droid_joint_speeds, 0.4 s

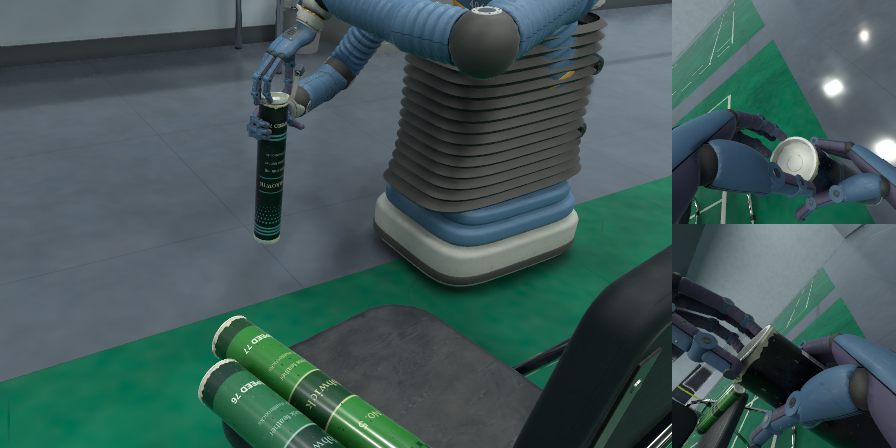R joints 35 34 -37 117 19 -9 108, 687 -7 501, 17 98 7, 98 -17 -4, 62, tips 11 5 145, 23 84 141, 6 80 142, -8 82 137. L joints 110 28 -91 121 50 -93 104, 674 -35 576, -5 -9 -100, -98 -18 6, 74, tips 20 -27 148, 22 -108 143, 6 -124 142, -10 -101 138. Torso joints 51. Camera 1385 1251 1080, -49 -71 -50, -84 53 7

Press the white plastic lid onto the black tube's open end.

[0.00, 0.00, 0.00, 0.00, 0.00, 0.00, 0.00, 0.60, 0.000, 0.000, 0.000, 0.000, 0.000, 0.000, 0.000, 0.000, 0.000, 0.000, 0.000, 0.000, -0.02, 0.04, 0.03, 0.02, -0.01, 0.06, 0.01, 0.39, 0.000, 0.000, 0.000, 0.000, 0.000, 0.000, 0.000, 0.000, 0.000, 0.000, 0.000, 0.000, 0.000]
